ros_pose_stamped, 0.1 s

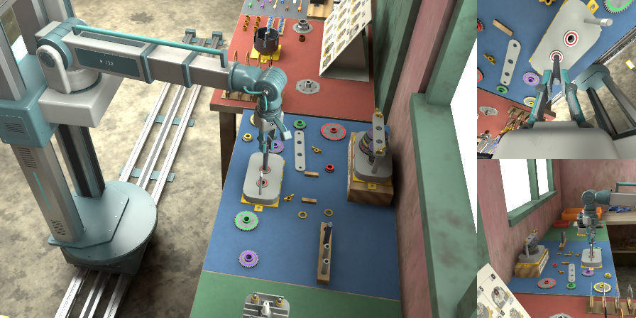R 695 -157 138, -1 1 -100, -77 -64 0, 14. Camera 788 -1183 1134, -12 69 -72, 99 17 0
pose: {position: {x: 0.6950, y: -0.1565, z: 0.1381}, orientation: {x: -0.905, y: 0.425, z: 0.008, w: 0.004}}
gripper: {position: 0.0138}

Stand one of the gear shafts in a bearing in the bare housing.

pose: {position: {x: 0.6951, y: -0.1565, z: 0.1272}, orientation: {x: -0.905, y: 0.425, z: 0.008, w: 0.004}}
gripper: {position: 0.0000}
